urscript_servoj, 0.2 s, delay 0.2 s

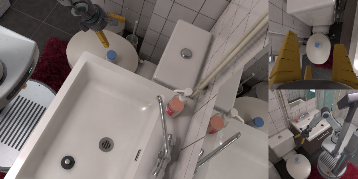R joints -50 29 120 -3 -146, 375 380 925, 35 42 -84, 34 -89 -31, 101. Torso joints 466. Camera 594 -233 1793, -2 43 -90, 91 39 16
servoj([-0.8770, 0.5128, 2.1018, -0.0540, -2.5485])
rq_move(0)
set_torso([0.466])

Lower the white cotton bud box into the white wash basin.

servoj([-0.9965, 0.7717, 2.0929, -0.3578, -2.5714])
